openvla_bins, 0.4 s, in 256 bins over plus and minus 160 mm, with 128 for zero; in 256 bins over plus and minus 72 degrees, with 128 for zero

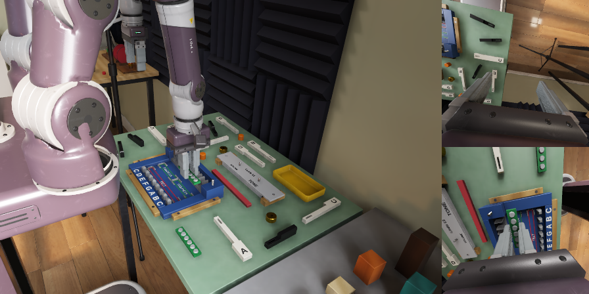R -81 61 805, -3 87 50, -84 24 -48, 17. L -289 -286 1074, -5 86 50, -54 -45 71, 94. Base. Camera 541, 5 -86 -50

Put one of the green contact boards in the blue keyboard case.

113 146 152 128 127 128 30 128 128 128 128 128 128 255 128 128 128
